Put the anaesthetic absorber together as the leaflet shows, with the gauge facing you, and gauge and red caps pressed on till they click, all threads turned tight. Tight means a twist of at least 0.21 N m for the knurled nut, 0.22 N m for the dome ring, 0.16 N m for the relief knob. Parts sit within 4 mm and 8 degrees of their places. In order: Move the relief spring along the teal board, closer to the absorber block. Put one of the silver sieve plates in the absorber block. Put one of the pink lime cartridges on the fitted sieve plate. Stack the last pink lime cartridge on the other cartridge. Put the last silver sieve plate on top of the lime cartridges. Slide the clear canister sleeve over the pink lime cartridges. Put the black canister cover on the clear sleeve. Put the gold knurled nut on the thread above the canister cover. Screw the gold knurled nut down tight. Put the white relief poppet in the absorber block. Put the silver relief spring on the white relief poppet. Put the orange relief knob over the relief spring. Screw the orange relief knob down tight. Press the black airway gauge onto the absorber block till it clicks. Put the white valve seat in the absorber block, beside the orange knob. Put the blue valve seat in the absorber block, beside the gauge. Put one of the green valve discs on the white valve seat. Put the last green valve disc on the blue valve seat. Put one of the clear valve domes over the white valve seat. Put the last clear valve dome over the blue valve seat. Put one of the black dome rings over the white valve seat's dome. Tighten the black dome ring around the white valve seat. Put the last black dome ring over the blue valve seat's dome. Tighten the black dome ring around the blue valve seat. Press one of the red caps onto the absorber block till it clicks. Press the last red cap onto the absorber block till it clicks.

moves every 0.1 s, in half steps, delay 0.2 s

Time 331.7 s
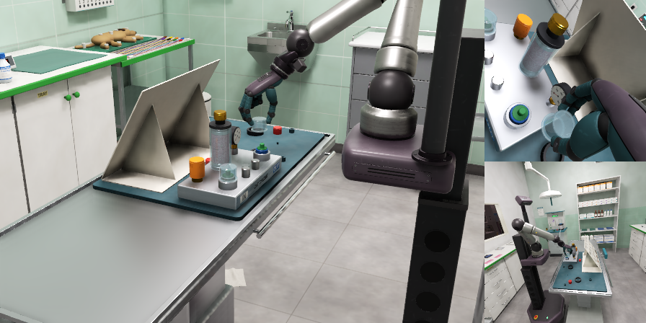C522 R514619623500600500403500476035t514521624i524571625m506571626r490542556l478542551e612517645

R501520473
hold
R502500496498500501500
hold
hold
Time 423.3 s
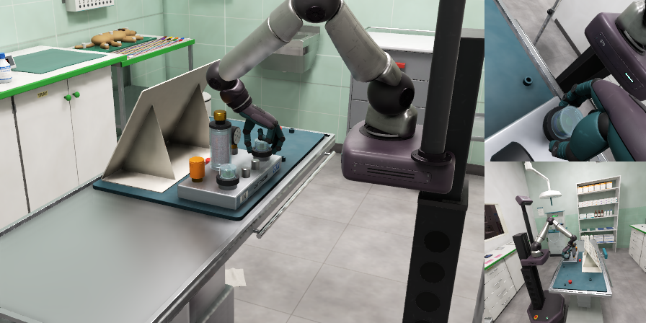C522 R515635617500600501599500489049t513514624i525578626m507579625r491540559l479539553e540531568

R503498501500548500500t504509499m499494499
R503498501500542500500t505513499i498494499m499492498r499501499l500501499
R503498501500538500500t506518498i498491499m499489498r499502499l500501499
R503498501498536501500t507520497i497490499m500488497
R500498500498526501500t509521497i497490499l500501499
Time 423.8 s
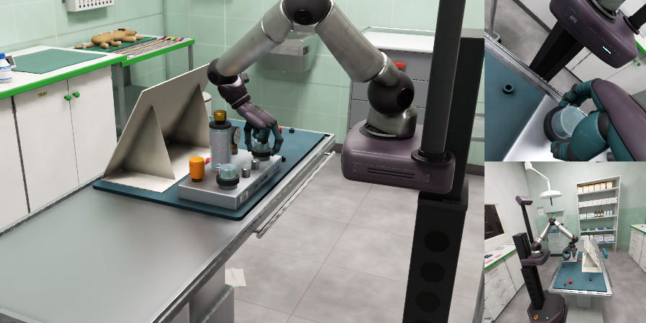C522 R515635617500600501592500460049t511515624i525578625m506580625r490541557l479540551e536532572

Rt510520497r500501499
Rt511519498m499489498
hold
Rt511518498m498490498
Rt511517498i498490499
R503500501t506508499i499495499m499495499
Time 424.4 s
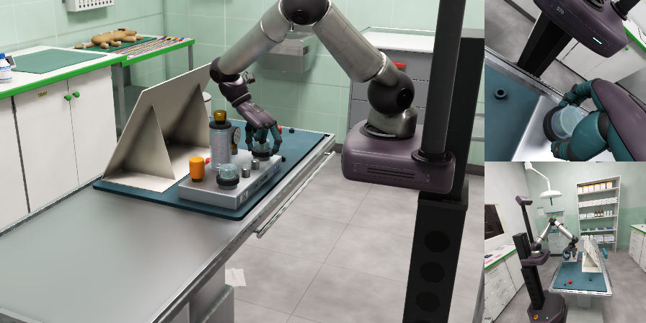C522 R514635616500600501587501451050t512515624i525579625m506580626r490543556l478541551e535533573

R503500501500500500500t499500500i500499500m501500500
Rt500498500i500502500m501502500
Rt500496500i500504500m501504500
R504498502500486500500t502494500i499506500m500506500r500499502l500499501
R504498502500462500500t503495500i499504500m499503500r500498506l501498505
R503498501500442500500t503498500r500498506l500499504
R501500502500430500500r500498504l500499503
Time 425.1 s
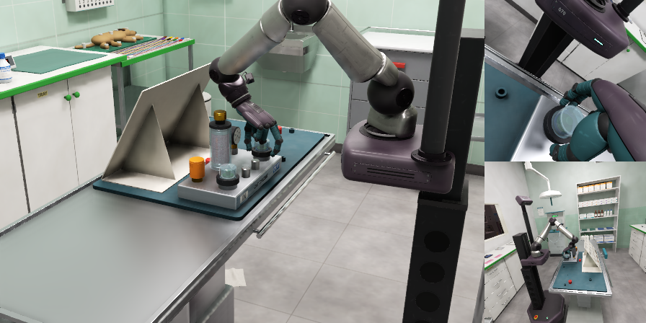C522 R515635617500600500592500462062t513508624i524585626m507586626r490541560l478540554e536532572

R501500502500440500500t501501500i500499500r500500504l500499504
R501500502500462500500l501499504
R503498501m500499500r500501503
Rr500500502l501500502
hold
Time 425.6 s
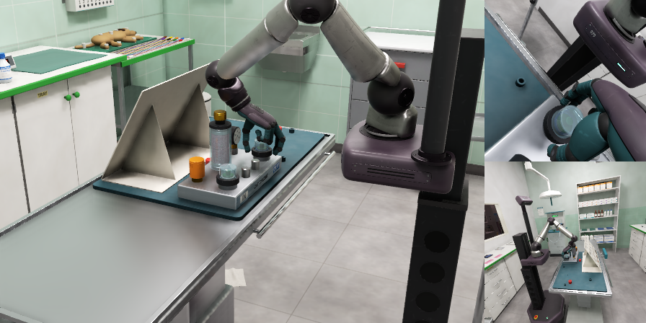C522 R514635617500600500600500492061t514509624i524584626m506585626r490541565l479539559e539531569

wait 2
Rt501505500i500496500m500494500
hold
Rt500505500i500495500m500494499
Rt500499500i500495500m500499499
Rt500499500i500495500
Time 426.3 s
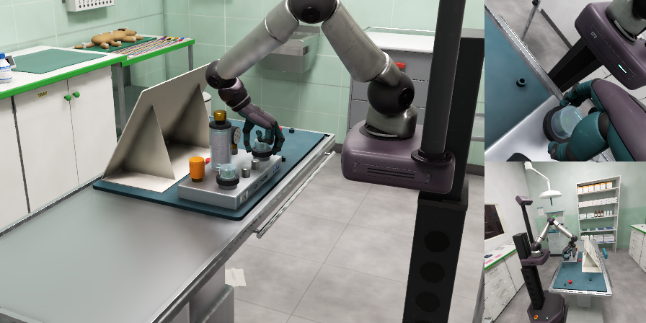C522 R515635617500600500600500493053t515512624i524579626m506580625r490540566l479539560e539531569

Rt501516498i499493499m500492498r500500499l500501499
Rt502533493i498485497m499484496r500500497l500500498
Rt504544486i498478495m499478493l501500497
Rr500500497l501500497
R503498501500508500500t505543486i498476494m500477493r500500497
R503500501500518500500r500500497l500500498
R503500501500526500500r500500497l500500498
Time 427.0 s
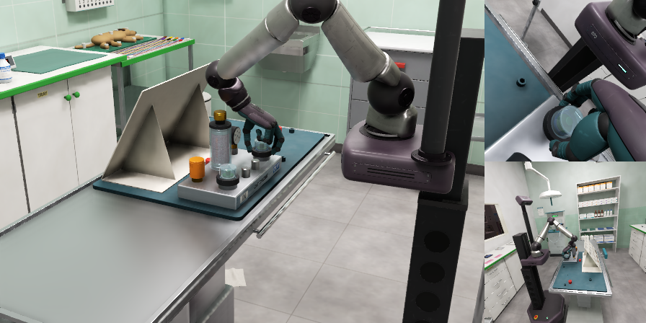C522 R514635616499600500600501490048t514515624i525578625m506578625r490540562l479539556e539531569

R503500501500530500500
R502500499499532498500t508543485m499476492r500501497l500501498
R501500497499532498500
R499500496499532498500t511543485l500501498
R499500496500530500500t514543486r499501498
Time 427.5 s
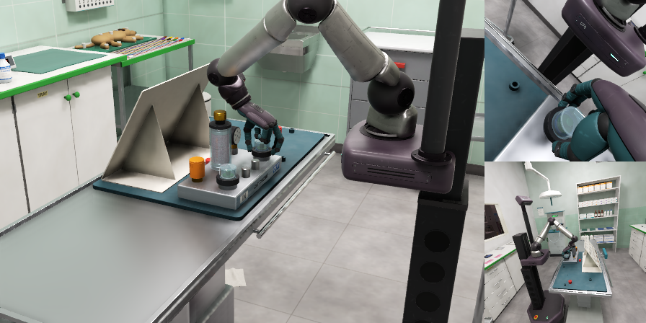C522 R515635617499600501596501470047t508516624i526576625m508579625r490541558l479540553e537532571

R499500496500522500500
Rt516543485r500501499l500501499
hold
Rt517544485i495478495m497475492r500501499
Rt518544485
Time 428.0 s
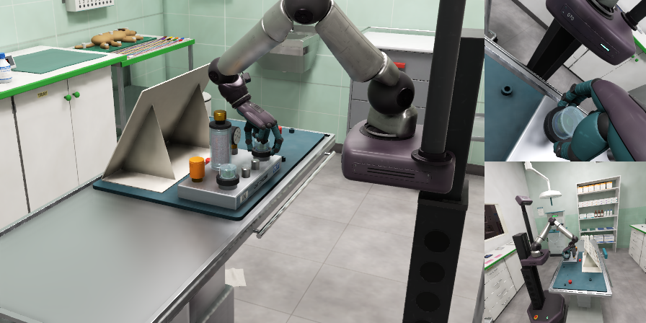C522 R515635617499600501592501461047t508516624i527576625m509579625r490542556l478541551e536532572

hold
Rt510523496i497488498m498487497
Rt499500500i500499500m501500500
Rt499498500i500502500m500502500
R501500497498502501500t499496500i500504500m500504500
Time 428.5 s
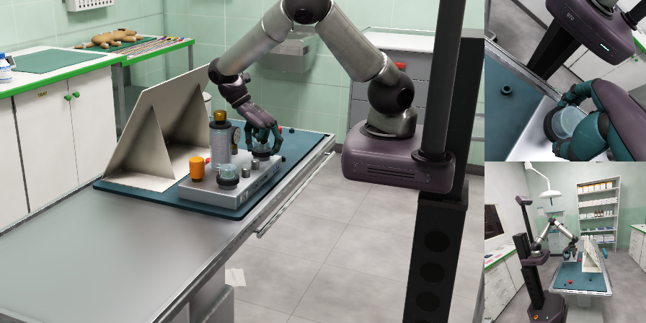C522 R515635617500600501592501461050t509514624i527578626m509581626r490543556l478541551e536532572

Rt502489500i499509500m499509500r500499502l500499501
Rt504489500i498512500m498511500r500499504l501497503
Rt505495500i497507500m498505500r500497505l501498505
Rt504500500i498501500m499498500r500499506
R504496502t502502500i499498500l500500502
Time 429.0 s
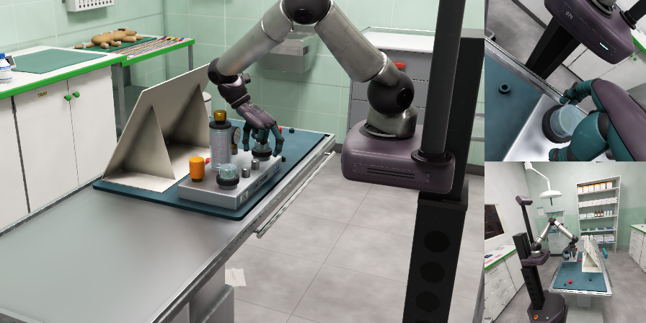C522 R514635616499600501592501460072t513504624i525590626m507591626r490540560l479539555e536532572

R504486502t501502500i499498500r500501503l500500502
R503474505500496500500r500500502
R507472514500484500500r500500502l500500502
R513478530500470500500
R520490549500458500500r500500501l501500502
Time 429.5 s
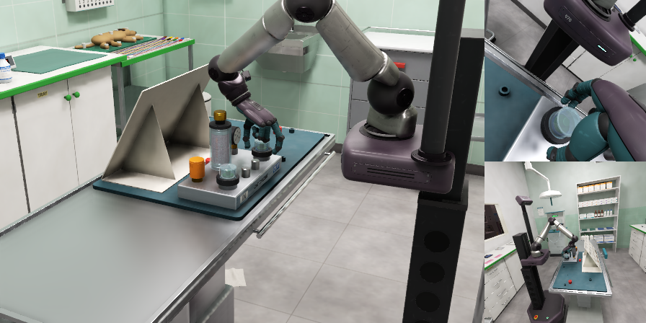C522 R515632617499600501593501463067t514506624i524587626m507588626r490540565l478539558e538530572

R525498567500454500500
R526502583500452500500m499500500
R529504594502452499500
R529506601502452499500
R526508605502452499500
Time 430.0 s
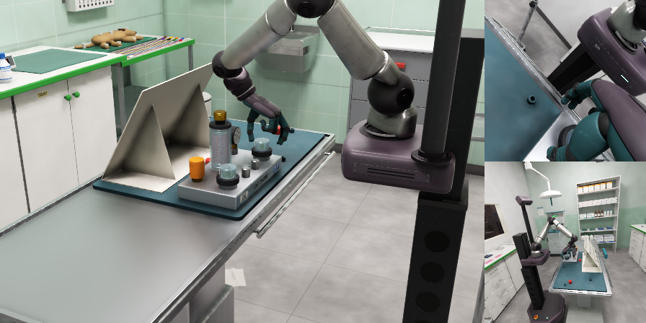C522 R519631631499600500600501494067t514506624i524587626m506588626r490540566l479539559e538529575

R525510610500452500500
R525512613500452500500
R525512613502452499500
R523512614503452501500
R520512614503452501500
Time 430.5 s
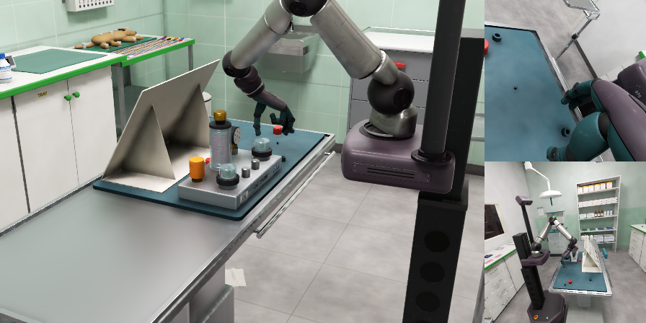C522 R524634656500600499595500532067t514506624i524587626m506588626r490540566l479539559e535529583

R520512614501452502500
R519512612500452500500
R518512610502452499500
R517512606503452501500
R514510601503452501500
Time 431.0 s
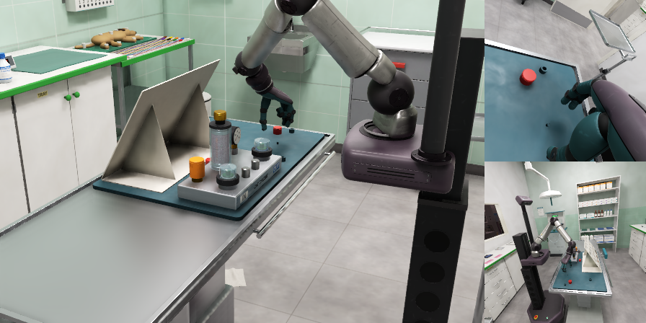C522 R527636677500600499580501560067t514506624i524587626m506588626r490540566l479539559e532530594

R513510592501452502500
R513508585501452502500
R510506570501452502500
R508506555501454502500
R506502534503468501500
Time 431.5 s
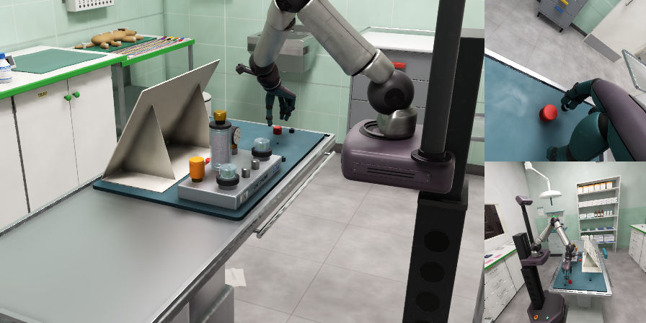C522 R530639697500600499552501586067t514506624i524587626m506588626r490540566l479539559e533529606

R504500517501482502500
hold
hold
R502500499
hold
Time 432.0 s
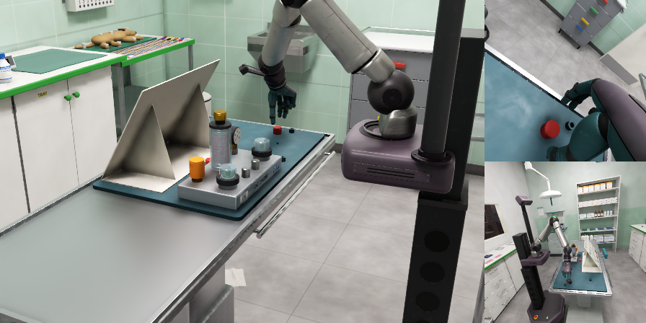C522 R530639700500600499542501591067t514506624i524587626m506588626r490540566l479539559e535528610

hold
hold
R502500499
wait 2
R503514498502502499500t501513501i500489500m500488500
R503526498
R502534496t501511500i500489500m500488500
R502532499t500504499i500498499m500497499
R503530498t501517496i499491498m500490497r500500498l500501498
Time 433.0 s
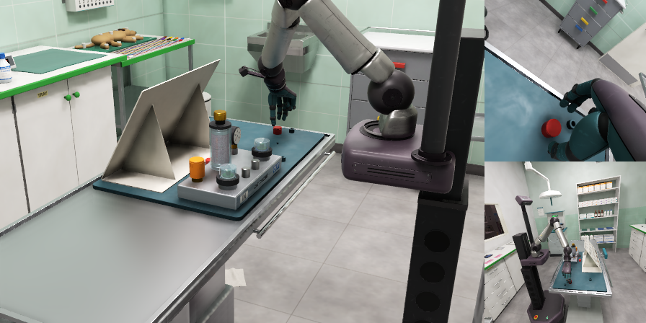C522 R530642700500600500543500590046t515517625i524578626m506577626r490540566l479539559e532531610

R503528501t500503499i500497499m500497499r499500500l499500500
R502520499t501512497i500491499m500493498r500500498l500500499
Rt499492502i501503501m500504502r500500501l500500501
hold
R503500501t499491502m501505502
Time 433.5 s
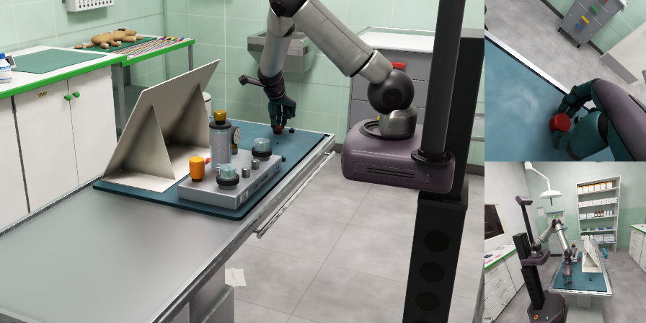C522 R530648700500600500543500590026t516528623i524569624m506569624r490540565l479539558e529534611

Rt500497500m500502500
hold
hold
Rt500506500i500495500m500495500
R502500499t500505500
Rt500505500i500495500m500495500
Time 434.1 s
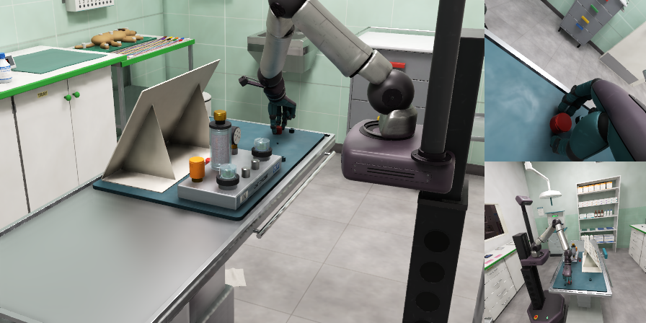C522 R530648700500600500543500590036t515521624i524572625m506573625r490540566l478539559e529534611

Rt500504500i500495500m500495500
Ri500495500m500495500
Rt500504500i500495500m500495500
Rt500504499i499498499m500498499
Rt501514496i499494498m500494497r500500498l501500498
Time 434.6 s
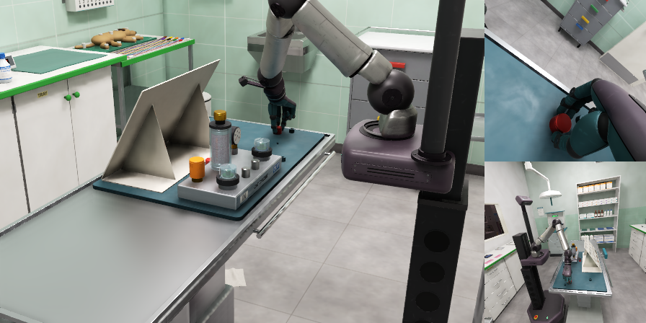C522 R530648700500600500543500590024t515526625i524565626m506565626r490540566l478539559e529534611

R503492501t502524492i498490497m500490495r500500497
R503480501t503526491i498488496m500488495l501500497
R499458498500494500500i498487496m500487495r500500497
R494436494500488500500t503525491r500500497l500500498
R486418483500476500500m499487495l500500498
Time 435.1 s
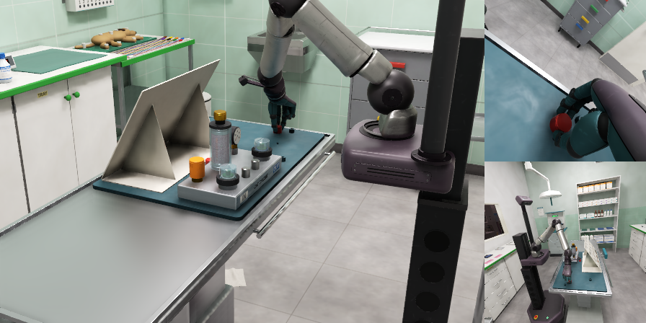C522 R530646700500600500543500591021t515529624i524565625m506565625r490540563l479539557e531532610

R479408468500466500500r500500497l500501498
R474410450500458500500
R472420432500454500500r500501497l500501498
R472434418500452500500
R473448405500452500500
